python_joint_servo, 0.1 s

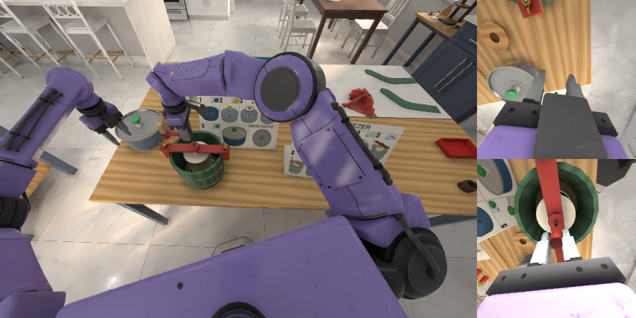R joints 123 -13 40 59 128 82 129, 555 56 284, 0 0 -100, -95 30 0, 25. L joints 84 41 106 69 -54 -124 -63, 614 297 280, -1 0 -100, -73 68 1, 44. Torso joints 817. Base. Head -16 58. Camera 117 -19 739, 52 -15 -84, -28 -96 0
right.servo_j([2.150, -0.234, 0.701, 1.037, 2.233, 1.434, 2.251])
right.gripper.move(0.025)
left.servo_j([1.474, 0.724, 1.842, 1.202, -0.950, -2.171, -1.105])
left.gripper.move(0.044)
torso.move(0.817)
base.move(0.000, 0.000, 0.000)
head.move(-0.279, 1.004)

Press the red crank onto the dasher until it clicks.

right.servo_j([2.146, -0.232, 0.695, 1.047, 2.231, 1.426, 2.263])
right.gripper.move(0.000)
